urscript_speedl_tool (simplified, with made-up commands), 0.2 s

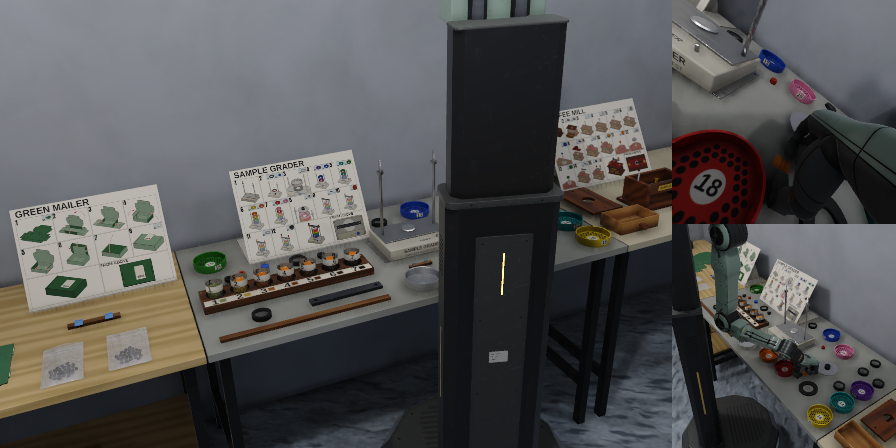R 487 959 1835, -1 100 3, -30 -3 95, 17, tips 22 31 128, 23 82 130, 8 52 89, -13 48 80. Base. Camera 957, -3 42 91, 100 6 0

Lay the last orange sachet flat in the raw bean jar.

speedl(in_tool([0.000, 0.000, 0.000, 0.00, 0.00, 0.00]), a=5)
rq_move(224)
set_thumb([0.000, 0.016, -0.002])
set_index([0.000, -0.016, -0.002])
set_middle([0.000, 0.000, 0.000])
set_ring([0.000, 0.000, 0.000])
set_base([0.000, 0.000, 0.00])
